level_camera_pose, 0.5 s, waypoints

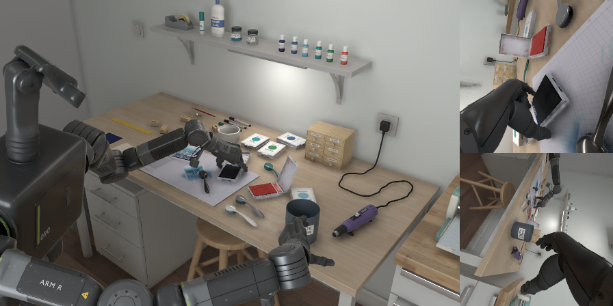R 193 705 832, 73 50 46, -50 -6 86, 93, tips 15 -7 124, 21 101 125, 4 101 125, -12 101 122, -28 101 104. L 10 847 1440, 16 84 52, -96 0 29, 56, tips 14 3 124, 14 -93 125, 6 -43 75, -10 -40 66, -21 -39 60. Camera 864, 0 48 88, 100 0 0
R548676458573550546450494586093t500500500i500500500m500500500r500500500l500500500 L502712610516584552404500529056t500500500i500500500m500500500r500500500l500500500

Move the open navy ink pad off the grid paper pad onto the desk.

R548676458573550546450493586093l500501500 L502711610516584552404500529033t502470499i503531498m500500497r500499497l500500498
